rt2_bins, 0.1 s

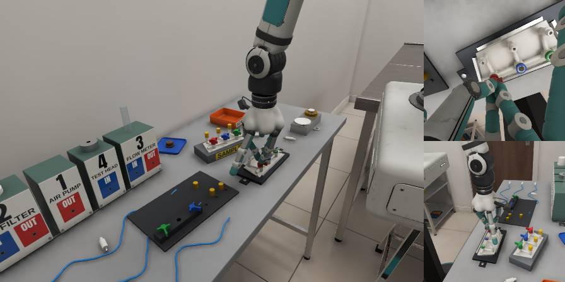R 401 -77 61, 0 0 -100, -100 -5 0, 0, tips 0 -7 147, 106 -35 135, 5 2 149, -7 3 149, -107 -35 134. Camera 191 502 452, 47 -74 -49, -86 -51 -5

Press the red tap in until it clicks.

0 128 128 126 128 128 128 209 128 133 123 126 129 130 125 124 123 131 124 124 130 128 130
